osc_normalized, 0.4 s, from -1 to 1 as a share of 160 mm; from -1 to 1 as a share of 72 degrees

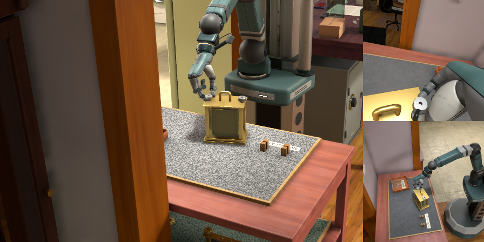R 630 188 160, 3 41 -91, 96 -27 -9, 9, tips 12 29 123, 16 62 124, 6 44 70. Base. Camera 2008 1217 897, -69 -58 -43, -62 78 -5

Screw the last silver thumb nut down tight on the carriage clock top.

[-0.014, -0.011, -0.010, 0.235, -0.097, -0.204, 1.00, -0.002, 0.000, -0.002, -0.002, 0.003, -0.003, 0.000, 0.001, -0.017, 0.000, 0.000, 0.000]
